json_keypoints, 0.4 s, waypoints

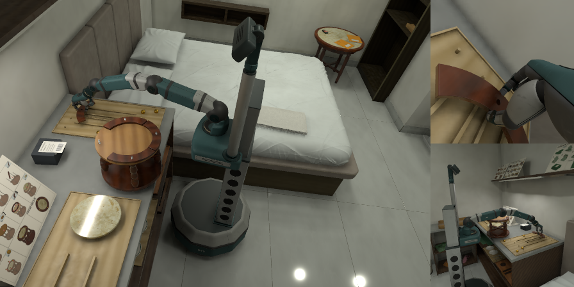R 861 -38 844, 7 -14 -99, 99 13 6, 21, tips 15 22 124, 15 71 125, 6 45 64. Base. Camera -72 1194 2048, 7 -70 -71, -97 -20 11
{"arm": {"points": [852.6, -20.7, 962.8, 841.4, -40.7, 843.2, 881.5, -35.4, 845.5], "thumb": [15.1, 22.4, 124.2], "index": [14.8, 71.4, 124.9], "middle": [6.3, 44.5, 63.6]}, "base": [0.0, 0.0, 0.000]}

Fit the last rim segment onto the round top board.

{"arm": {"points": [802.1, 38.5, 1024.6, 796.8, 19.8, 905.5, 821.9, 23.0, 906.5], "thumb": [17.4, 51.2, 115.0], "index": [19.1, 43.5, 115.3], "middle": [6.3, 44.7, 63.2]}, "base": [0.1, 0.0, 0.001]}
